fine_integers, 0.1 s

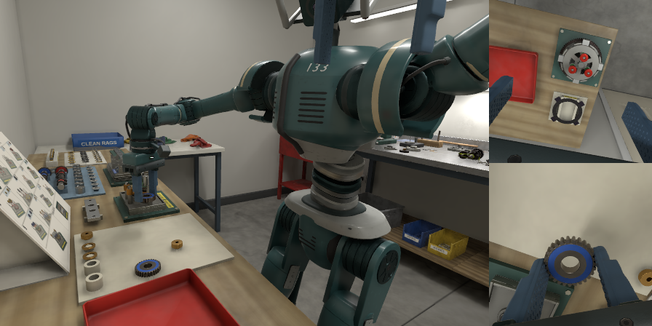R 405 -265 107, 0 0 -100, 81 59 0, 46. L 289 300 433, 0 0 -100, 0 100 0, 110. Base. Camera 564 515 379, -50 -83 -23, -86 51 3
40495,-26459,10748,14266,27980,48,4610,28890,30021,43306,2,-31415,9,11000,0,0,0

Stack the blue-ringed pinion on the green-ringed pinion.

39592,-31010,12850,14279,27985,13,3614,28875,30020,43311,2,-31419,2,11000,1,9,1
